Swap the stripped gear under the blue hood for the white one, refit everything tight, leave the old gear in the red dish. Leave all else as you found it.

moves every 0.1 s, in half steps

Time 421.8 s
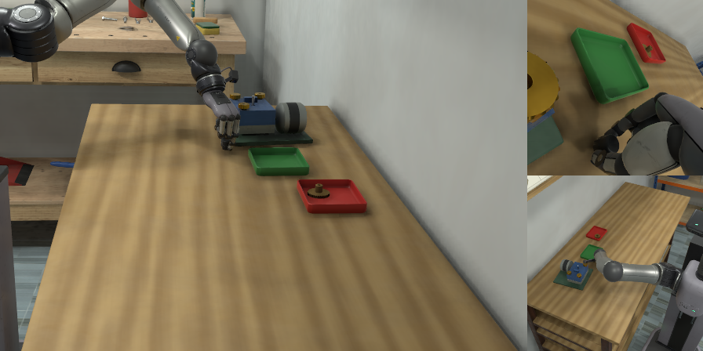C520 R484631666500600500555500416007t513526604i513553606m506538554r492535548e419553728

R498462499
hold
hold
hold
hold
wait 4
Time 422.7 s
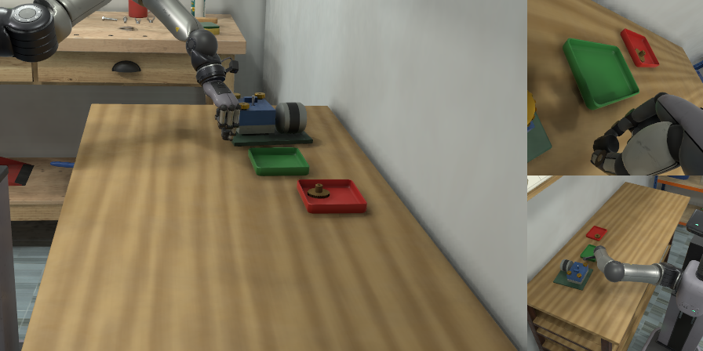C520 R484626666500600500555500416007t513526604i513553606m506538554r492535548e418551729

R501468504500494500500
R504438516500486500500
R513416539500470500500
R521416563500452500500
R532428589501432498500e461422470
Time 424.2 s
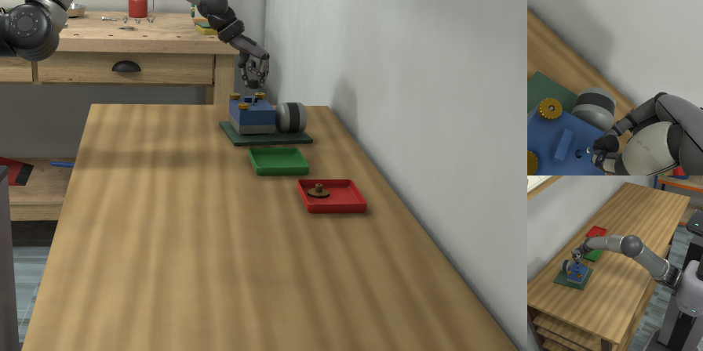C520 R497605698501600501599499489007t513526604i513553606m506538554r492535548e410525711

R498526501499502502500t501515495i503485495
R498530501t501517494i503483494
R499522502m500500499
R498516501i502483493r500500499
R498512499
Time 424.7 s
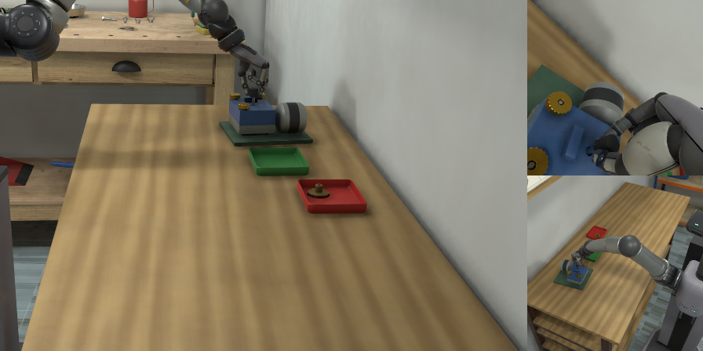C520 R497611699500600501599500488006t512527604i513552605m506538553r492536547e412527711

R498512499
R498510499
R498510501
R496510501
R498510499
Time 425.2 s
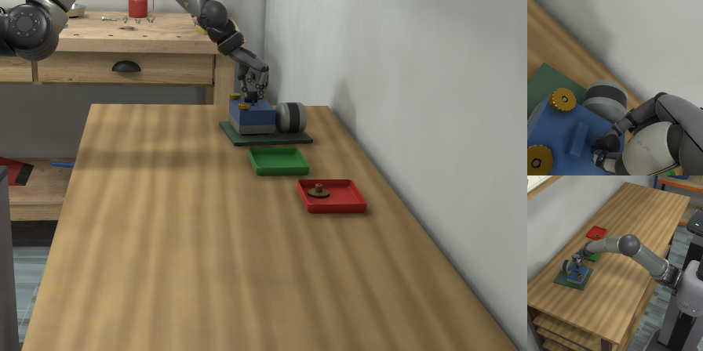C520 R497613699500600501599500488006t512527604i513552605m506538553r492536547e413527710

hold
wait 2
R498502499t502515495i502485495
R498496499
R498490499t502514496i502486496
R498486499i502486496
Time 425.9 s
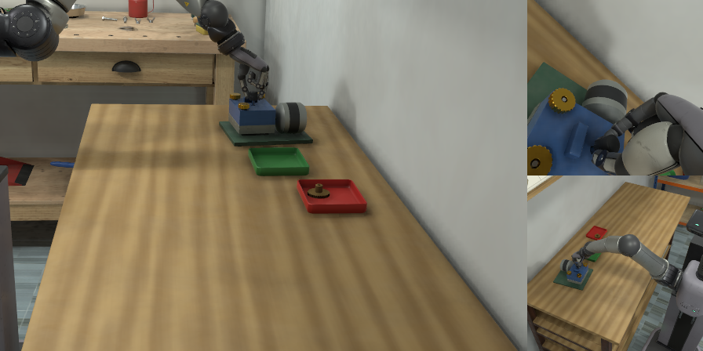C520 R497612699500600501599500488006t512527604i513552605m506538553r492536547e413527710

Rt502513496
hold
hold
R498498499
R498502499
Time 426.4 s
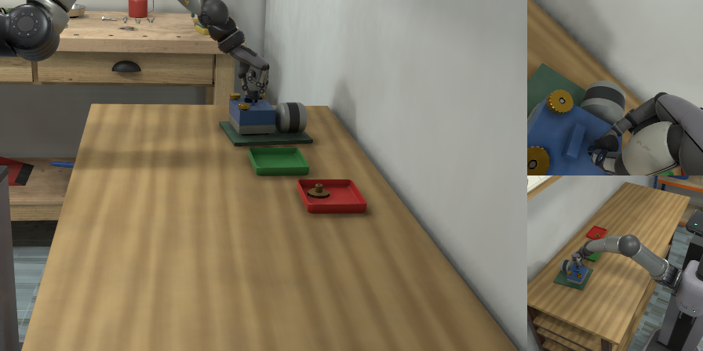C520 R498611699500600501599500488006t513527604i513552606m506538553r492536547e412527710

R496504499
R496506501
hold
R498502501
hold
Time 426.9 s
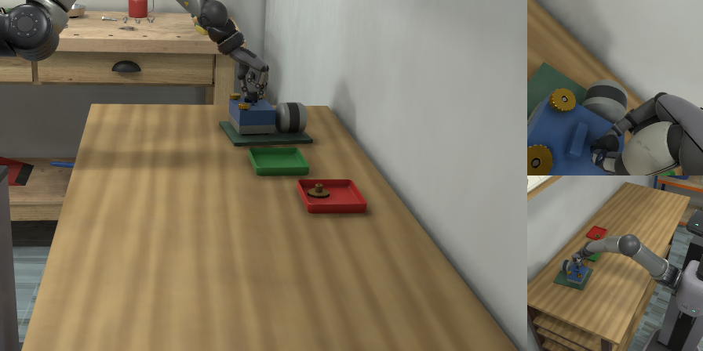C520 R497612699500600501599500488006t513527604i513552606m506538553r492536547e413527710

hold
Rt500506498i501493498
Rt500499500i500499500
Rt500499500i500502500
Rt500498500i500503500
Rt500497500i500504500
Rt500492500i500508500m500500502r500499502
Rt500485500i500515499m500497504r500499504
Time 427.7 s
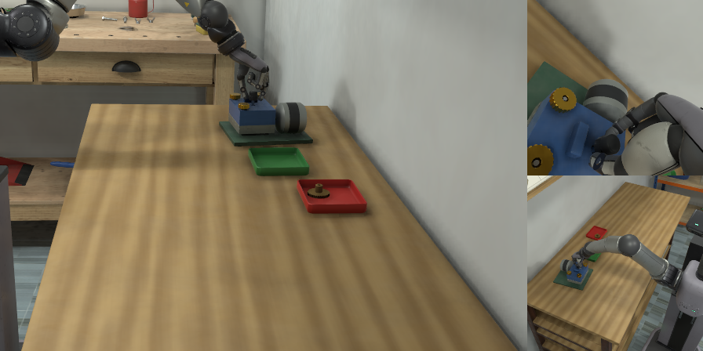C520 R497613699500600501599501488014t513522604i513558606m506538553r492536547e413527710

Rt500484500i500516499m500500505r500499504
Rm500500505r500499505
Ri500505500m500500505r500499505
Rm500500504
hold
